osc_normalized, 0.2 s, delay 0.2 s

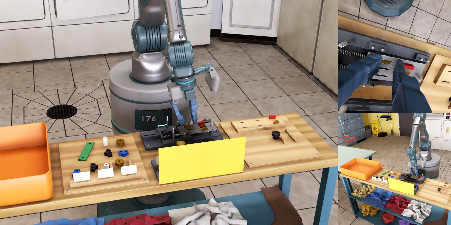R 424 115 858, -3 18 -98, -15 97 18, 26. Base. Camera 1927 -116 1725, -87 9 -48, 10 99 0

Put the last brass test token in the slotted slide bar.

[-0.011, 0.329, 0.034, 0.000, 0.000, 0.000, 0.43, 0.000, 0.000, 0.000]
